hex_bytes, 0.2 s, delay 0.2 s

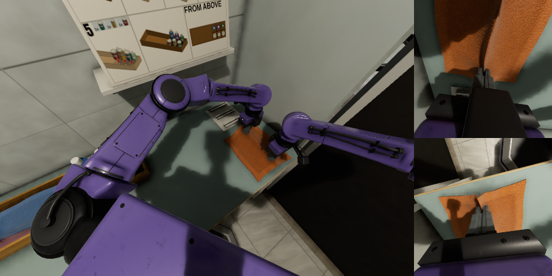R 278 545 295, 0 100 0, -85 0 -52, 5. L 190 545 439, 1 100 0, -85 0 -52, 5. Base. Head 22 54. Camera 1390, 0 81 59, 100 0 0

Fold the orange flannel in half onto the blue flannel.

80F8236E18057F67E1F778188286DB7EC7EF7E2F58800800800800800
